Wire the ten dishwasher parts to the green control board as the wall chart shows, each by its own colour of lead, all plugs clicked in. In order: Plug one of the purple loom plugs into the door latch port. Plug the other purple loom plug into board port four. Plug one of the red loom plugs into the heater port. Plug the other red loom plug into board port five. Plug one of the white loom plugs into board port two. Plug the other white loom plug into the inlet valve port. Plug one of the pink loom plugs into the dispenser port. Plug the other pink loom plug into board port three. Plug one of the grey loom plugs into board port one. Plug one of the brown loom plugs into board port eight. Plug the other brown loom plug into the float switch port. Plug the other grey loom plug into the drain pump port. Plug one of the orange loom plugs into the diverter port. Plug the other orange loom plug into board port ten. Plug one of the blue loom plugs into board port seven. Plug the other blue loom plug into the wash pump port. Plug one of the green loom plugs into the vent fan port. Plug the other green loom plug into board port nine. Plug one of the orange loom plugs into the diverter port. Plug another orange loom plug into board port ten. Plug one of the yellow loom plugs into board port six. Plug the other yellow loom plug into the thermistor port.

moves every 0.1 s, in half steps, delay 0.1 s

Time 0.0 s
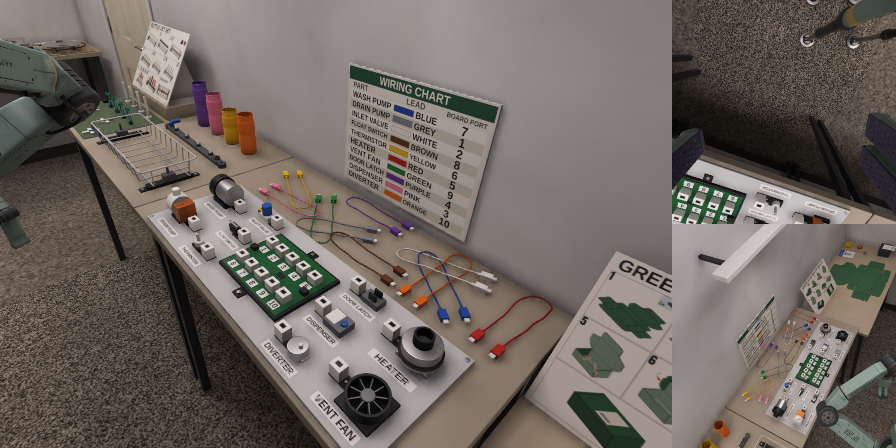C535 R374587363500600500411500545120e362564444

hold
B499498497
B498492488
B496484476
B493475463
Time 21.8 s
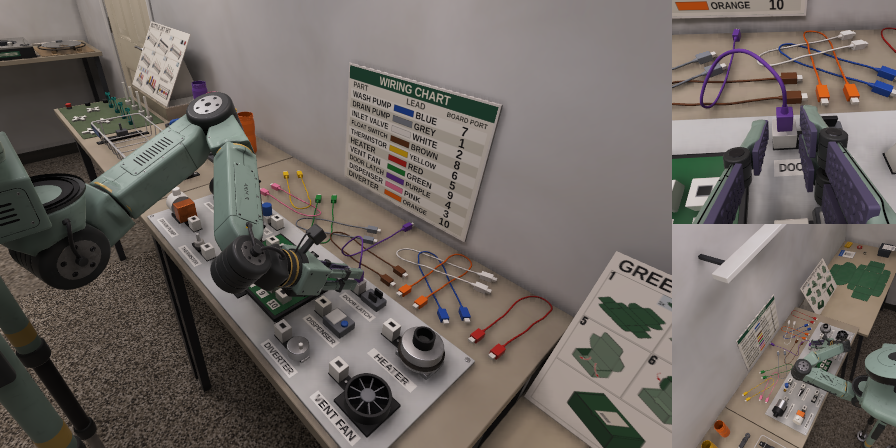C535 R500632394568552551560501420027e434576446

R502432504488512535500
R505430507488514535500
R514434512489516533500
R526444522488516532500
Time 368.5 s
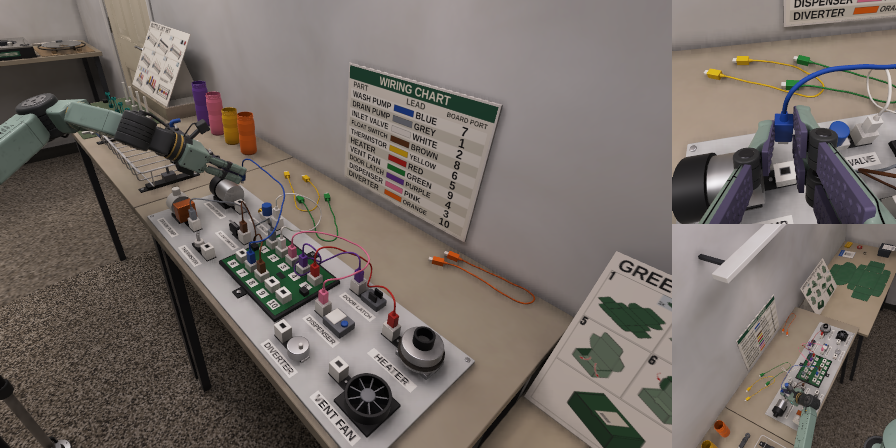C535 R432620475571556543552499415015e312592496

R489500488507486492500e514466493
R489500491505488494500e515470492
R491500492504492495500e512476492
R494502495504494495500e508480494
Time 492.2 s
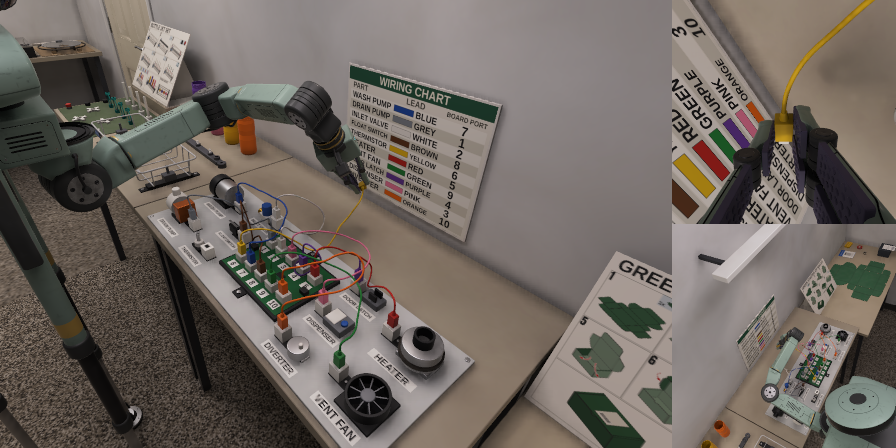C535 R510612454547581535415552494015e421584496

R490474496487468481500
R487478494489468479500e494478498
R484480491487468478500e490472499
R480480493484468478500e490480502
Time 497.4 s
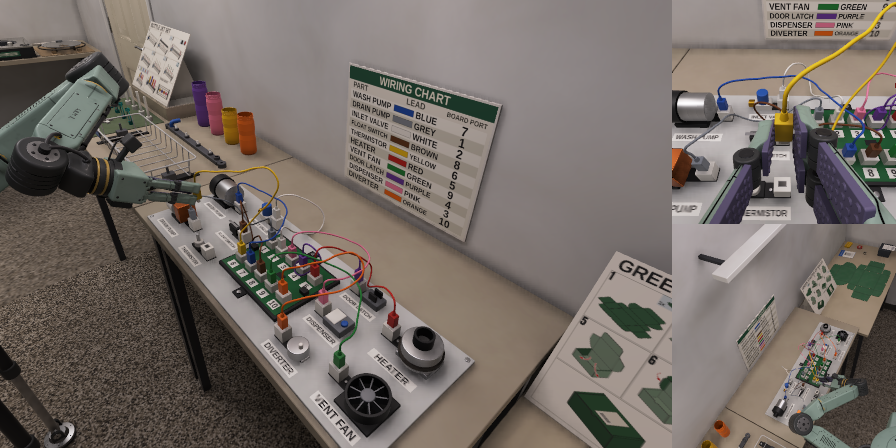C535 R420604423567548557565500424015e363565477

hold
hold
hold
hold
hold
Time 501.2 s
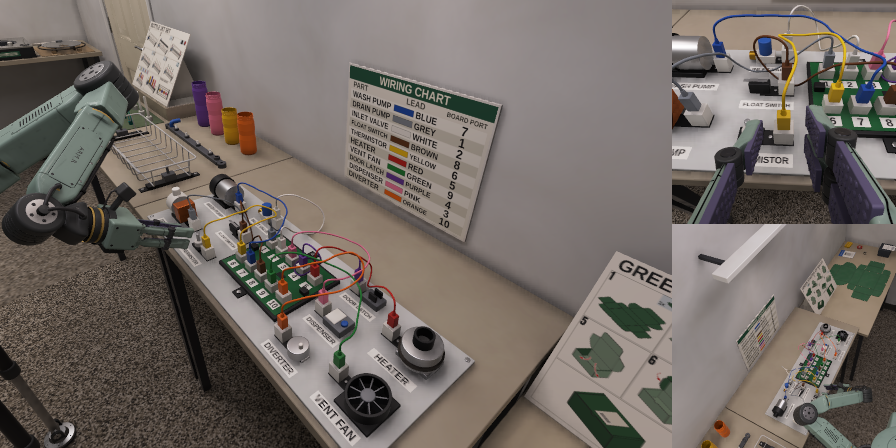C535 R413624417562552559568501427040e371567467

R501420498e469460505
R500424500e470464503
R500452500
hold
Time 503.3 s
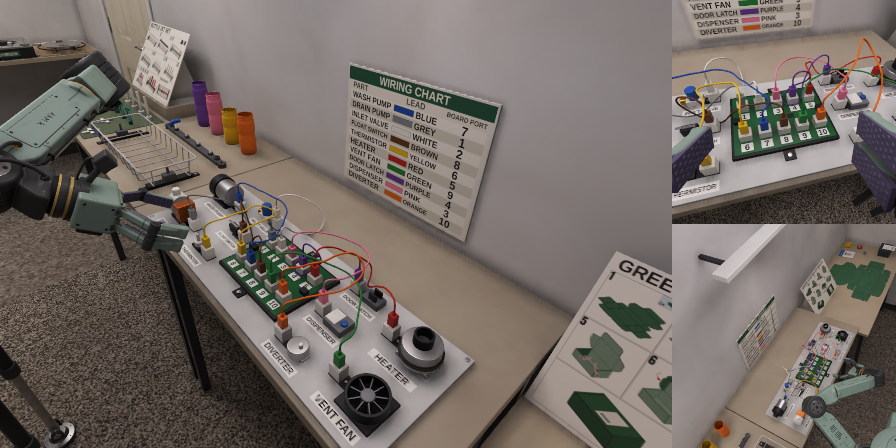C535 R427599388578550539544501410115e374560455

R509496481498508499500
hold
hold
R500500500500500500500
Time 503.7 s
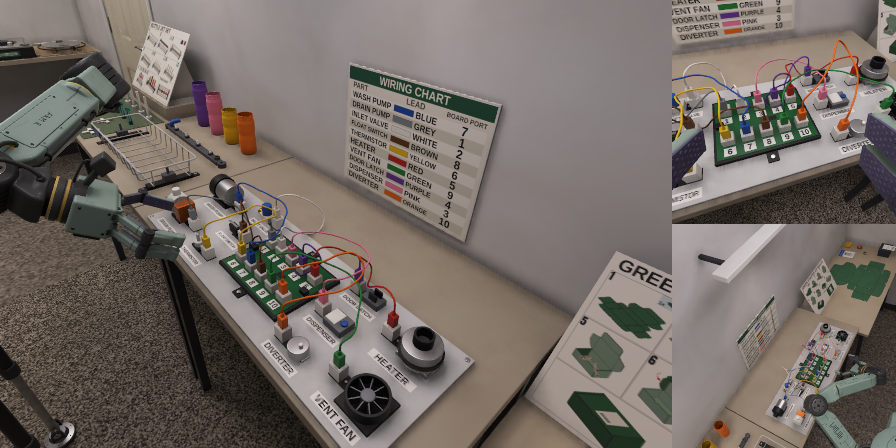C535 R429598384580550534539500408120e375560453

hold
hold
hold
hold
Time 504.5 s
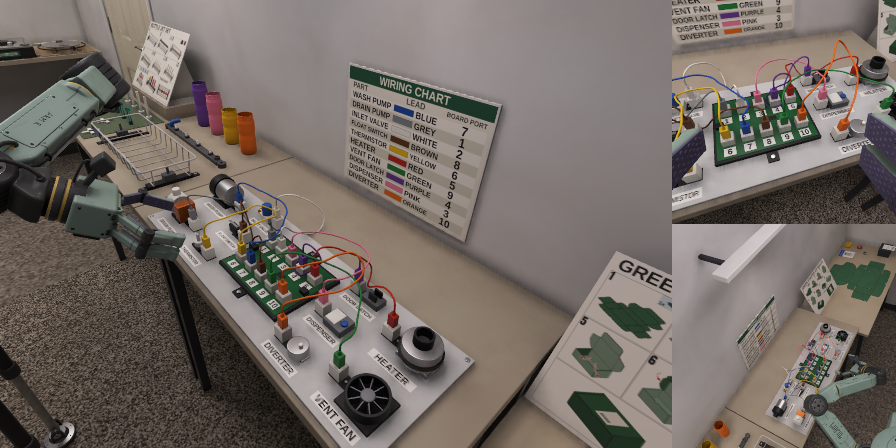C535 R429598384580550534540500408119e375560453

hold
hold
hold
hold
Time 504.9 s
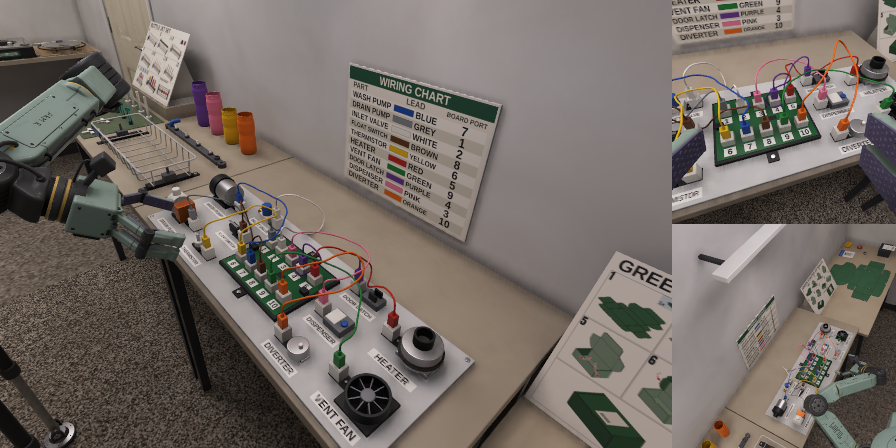C535 R429598384580550534540500408119e375560453

done
